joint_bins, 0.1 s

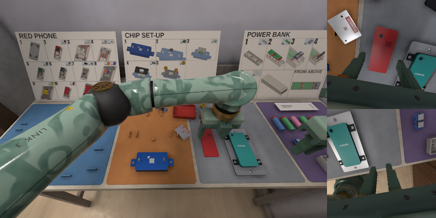R joints 97 92 -81 136 -124 115 5, 332 -377 114, 0 0 -100, 2 -100 0, 21. L joints 91 -18 -87 68 117 -113 -57, 416 -168 48, 0 1 -100, 0 -100 -1, 68. Torso joints 270. Base. Head 0 48. Camera 173 -1 452, 67 0 -74, 0 -100 0

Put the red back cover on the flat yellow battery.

128 128 128 128 128 128 128 48 128 128 128 128 128 128 128 157 128 128 128 128 128 128
